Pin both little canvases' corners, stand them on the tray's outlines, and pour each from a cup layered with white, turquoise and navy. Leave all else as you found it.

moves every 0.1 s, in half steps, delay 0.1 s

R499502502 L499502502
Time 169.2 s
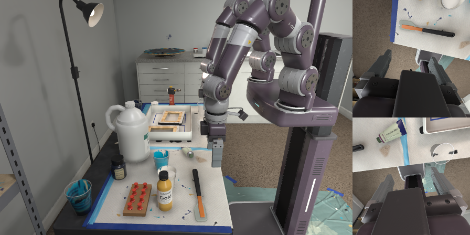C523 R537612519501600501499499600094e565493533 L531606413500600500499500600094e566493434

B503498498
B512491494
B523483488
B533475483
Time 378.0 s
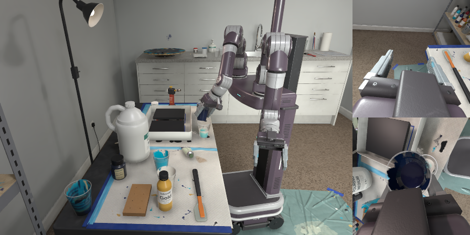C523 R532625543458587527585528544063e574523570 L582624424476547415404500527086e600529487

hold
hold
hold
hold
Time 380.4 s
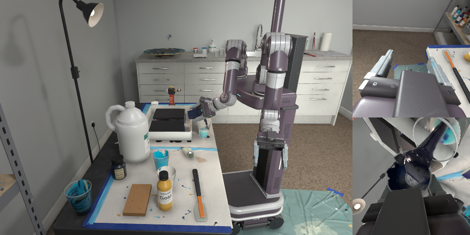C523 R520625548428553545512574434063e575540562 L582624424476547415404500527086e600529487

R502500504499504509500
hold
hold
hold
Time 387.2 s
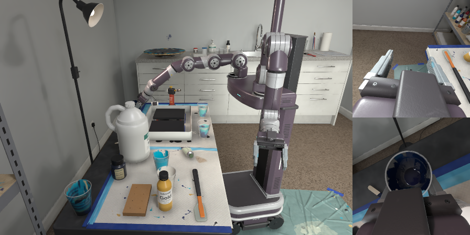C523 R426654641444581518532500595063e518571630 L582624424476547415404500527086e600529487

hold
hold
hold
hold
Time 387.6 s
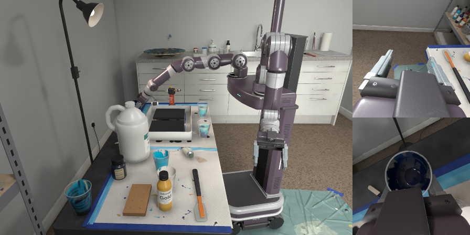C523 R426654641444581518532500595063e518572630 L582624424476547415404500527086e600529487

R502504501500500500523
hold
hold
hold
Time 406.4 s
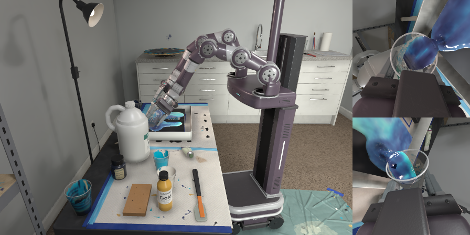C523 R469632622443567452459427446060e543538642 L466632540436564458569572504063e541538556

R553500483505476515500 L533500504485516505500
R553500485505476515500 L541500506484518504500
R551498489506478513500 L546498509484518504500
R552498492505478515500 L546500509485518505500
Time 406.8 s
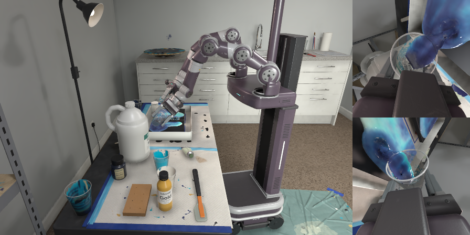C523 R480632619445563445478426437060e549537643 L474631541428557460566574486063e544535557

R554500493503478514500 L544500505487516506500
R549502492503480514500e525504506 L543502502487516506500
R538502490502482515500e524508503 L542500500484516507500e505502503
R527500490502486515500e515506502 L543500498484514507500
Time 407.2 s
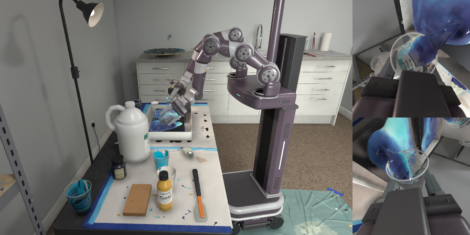C523 R490632618447559439495426433060e553538644 L482631542421550464561574472063e545535558

R518498490502488515500e503502502 L540500499486514508500
R513502487502490515500e499502502 L539502500488514509500
R510502487502492513500e497502501 L530502504488510509500
R509502489501494510500e497502501 L519500507486506508500
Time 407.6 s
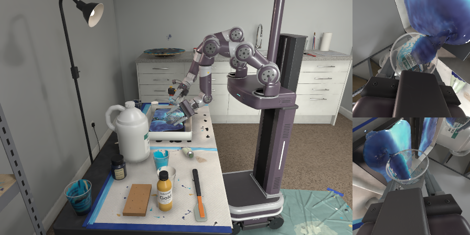C523 R493631615446554436509428432060e555539644 L491630543415542468552574458063e546537560

Re496500502 L513496510486506508500
R503500499501498503500 L509492512488504509500
L507492511490502508500
L506496509494502506500
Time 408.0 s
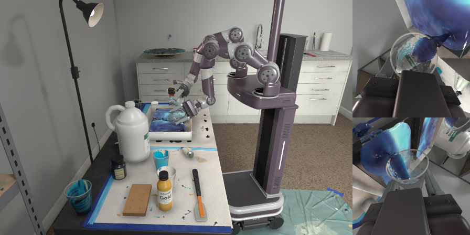C523 R494631614445552435514428432060e554539644 L493629545411533468546573449063e546541563

hold
hold
L501500498
hold
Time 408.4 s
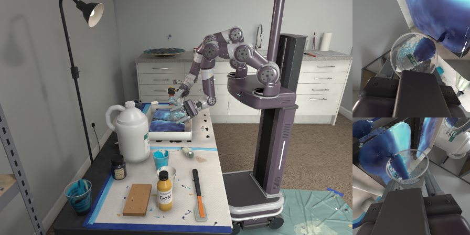C523 R494631614445552434514428432060e554539644 L494628546411531468544572447063e546542565

hold
hold
hold
hold
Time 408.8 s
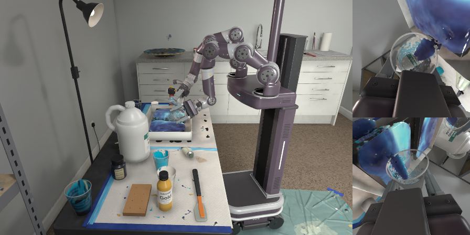C523 R494631614445552434514428432060e554539644 L494628546411531468544572447063e546542565

hold
R501502498498500499500
R499502502498504492500 L500504496505498496500
R494500506498510485500 L500506493512496491500
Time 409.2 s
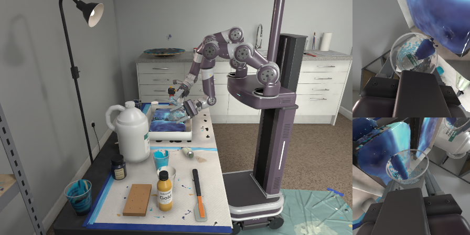C523 R494631614445552434512428432060e554539644 L494628546411532468545572448063e546542565

R492500509496518472500 L498506487525492482500
R490498513494524464500 L498504485535488477500
R492496514492530460500 L500502484539484477500
R495496516490532459500 L505500484539480477500
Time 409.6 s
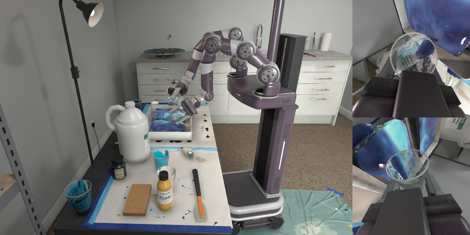C523 R491631617449562440485425435060e553535644 L493629543419550470558575467063e547534560

R498492515486532461500 L513498489539478477500
R505488515483532462500 L520496494540478480500
R523478509483532462500 L532496498541478483500
R541470501482530461500 L545498504541476483500
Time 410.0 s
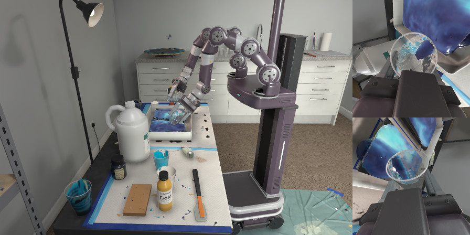C523 R493627621456571445444430455060e551526644 L497629541434572477573568505063e553520551

R560472497480526460500 L554500507541476483500
R571482494477524461500 L557502511542478485500
R577500493475524459500 L558506512543478486500
R579514489473524460500 L558510512542478488500
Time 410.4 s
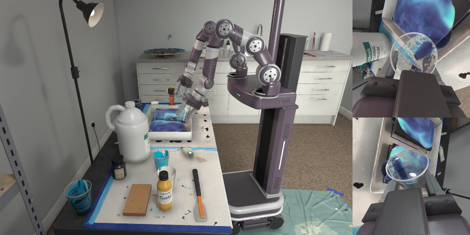C523 R507623620466574442418446479060e555518645 L509629544446584491576553539063e559513546

R577526488472524462500 L556514512543478491500
R576532490471524464500 L556518512545476492500
R575536492470524465500 L557522513545476492500
R573538491470526465500 L556528515545478495500
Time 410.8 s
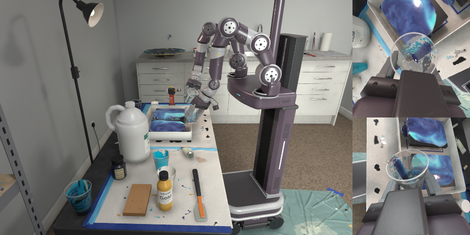C523 R522628618473569433406466503060e554520649 L520631546451587508570534563063e561513542

R573540491469526467500 L553532516546478497500
R571544491469524470500 L552538515545478499500
R555558494474518477500 L544552512537482501500
R535572496483512485500 L532564510527488502500
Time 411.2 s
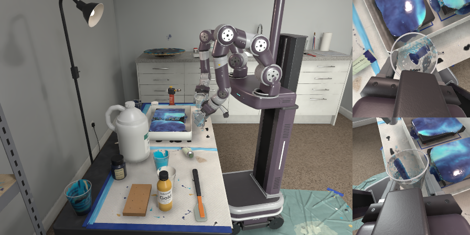C523 R537637616475558422404493526060e551533661 L532638549450582527558508581063e556520534

R518568497494506491500 L516564505515494502500
R509556501499502497500 L507558500
R506538509 L508542498
R508524514502500501526 L509526496500500500523
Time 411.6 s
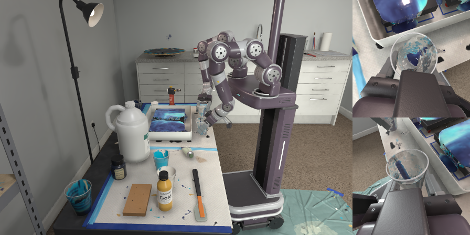C523 R541651616475554420405500530060e549552669 L535652550448579533554500584063e547540528

R504512512 L509514496
hold
R500502500
R502500501 L501500498
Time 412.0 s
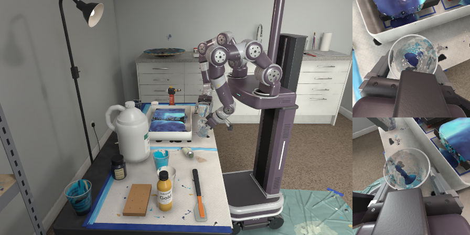C523 R542652617474554420405500530086e550553670 L536653550448579533554500584086e547542527

R504490509 L505490496
R506478520 L512474491
R512462531 L522456487
R514444539 L528440484
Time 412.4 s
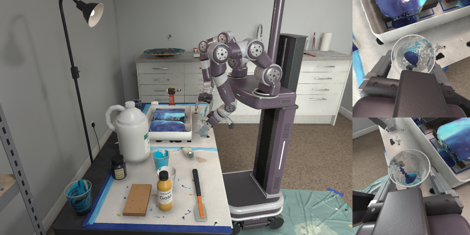C523 R543648621474554420405499530086e551550672 L538649548448579533554500584086e549539525

R515428537 L529426483
R513416533 L526416481
R509412531e546410486 L521412477e594394496
R507412530498498499500 L515412474e618396510
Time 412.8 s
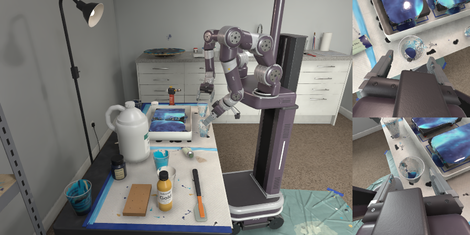C523 R545632629474555421405499531086e560534675 L543632545448579533554500584086e559521521

R506412532 L510416468e619406516
R504420533 L504424467498500499500
R502442524 L498444473e576450520
R501462514 L497464482e558474521
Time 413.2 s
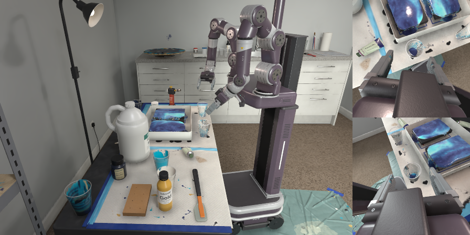C523 R546612637475555420405500530086e571514670 L545613538448579533554501584086e587499524

R499480506 L499482490
R499496502 L499496497
hold
hold
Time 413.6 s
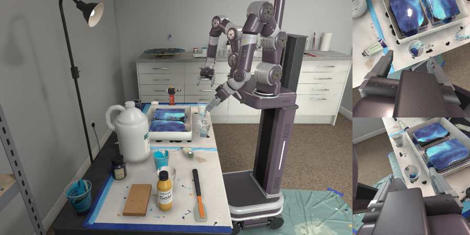C523 R546610638475555420405500530086e572512668 L545610537448579533554501584086e591498526

hold
hold
hold
hold
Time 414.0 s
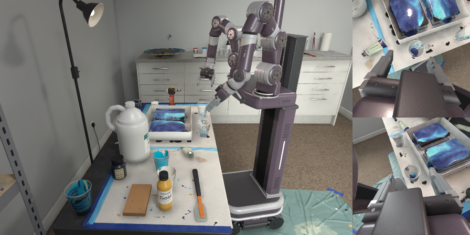C523 R546610637475554420405500530086e572512669 L545610537448579533554501584086e590498526

hold
hold
hold
hold
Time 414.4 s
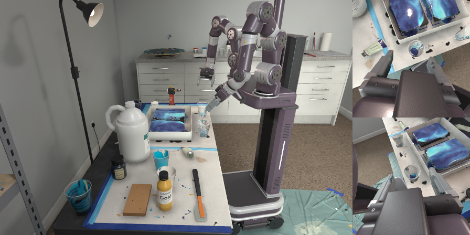C523 R546610637475554420405500530086e572512669 L545610537448579533554501584086e590498526

hold
hold
hold
hold
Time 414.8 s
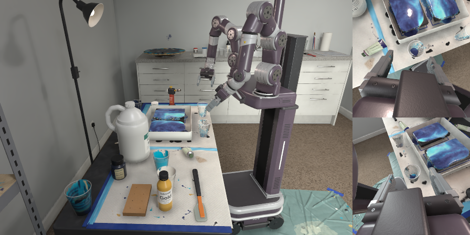C523 R546610637475554420405500530086e572512669 L545610537448579533554501584086e590498526

hold
hold
hold
hold
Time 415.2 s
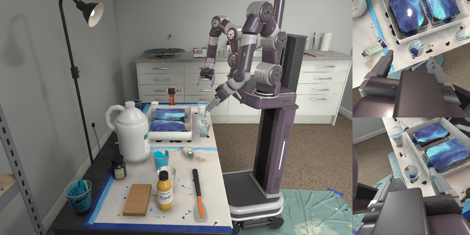C523 R546610637475554420405500530086e572512669 L545610537448579533554501584086e590498526

done
